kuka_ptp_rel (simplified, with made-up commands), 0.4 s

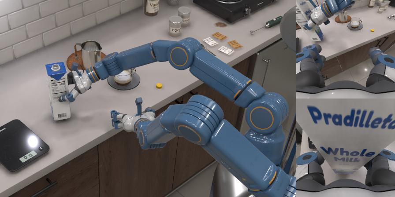R joints 29 60 -2 56 76 37 -26, 739 -393 1043, 86 33 -40, 36 -93 0, 61, tips 0 -41 115, 14 43 117, -16 42 117. L joints -28 52 2 110 134 33 -83, 466 -241 1084, 34 -85 -39, -93 -37 0, 100, tips 0 62 116, 15 -61 117, -15 -60 118. Torso joints 260. Camera 396 1005 2240, 1 -76 -65, -100 -5 4

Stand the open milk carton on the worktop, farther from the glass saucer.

R: PTP_REL {A1 -3.54, A2 9.35, A3 -4.62, A4 -17.76, A5 -5.86, A6 2.04, A7 13.68}
R: GRIP(45.8)
